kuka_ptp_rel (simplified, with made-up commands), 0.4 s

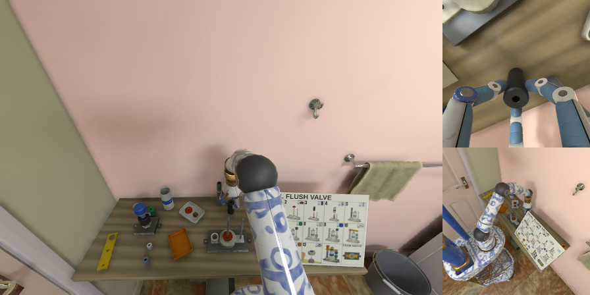R joints -16 43 -9 89 8 48 -26, 572 90 71, 0 0 -100, 87 50 0, 31, tips 0 -24 147, 20 12 148, -20 12 148. Torso joints 531. Base. Camera 29 150 775, 83 -1 -55, -2 -100 0

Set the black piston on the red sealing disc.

GRIP(13.9)
SET_thumb({thumb_x 0.0, thumb_y 9.8, thumb_z -5.6})
SET_index({index_x -13.4, index_y -7.3, index_z -8.7})
SET_middle({middle_x 12.9, middle_y -7.1, middle_z -7.7})
